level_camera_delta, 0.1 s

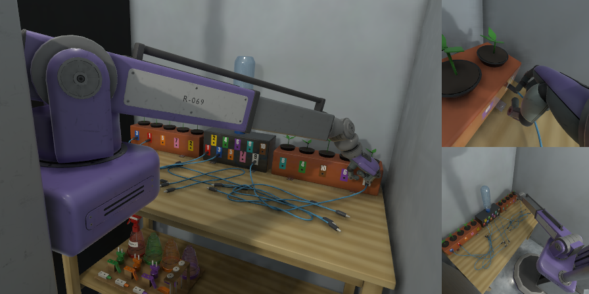R 501 390 936, 5 95 32, 96 3 -26, 0, tips 15 33 104, 18 64 105, 7 33 71, -8 29 65, -17 31 57. Base. Camera 444, 1 30 96, 100 -5 0

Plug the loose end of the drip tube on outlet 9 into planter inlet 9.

R433485506501501500507t502495501i499504500m500502509r499502508l500500508 B500500500
